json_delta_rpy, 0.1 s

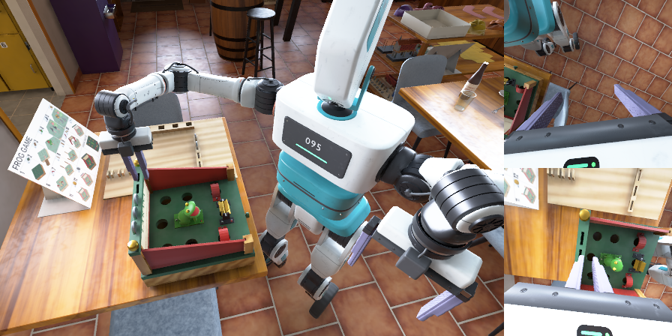R 467 -387 284, 0 0 -100, -84 54 0, 21. L 319 304 419, 0 0 -100, 0 100 0, 128. Base. Camera 646 256 939, -50 -47 -73, -70 71 2

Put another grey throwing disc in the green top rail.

{"right": {"position": {"x": -19.1, "y": -12.7, "z": -4.4}, "rotation": {"roll": -0.1, "pitch": -0.2, "yaw": 0.1}, "grip": 0.19}}
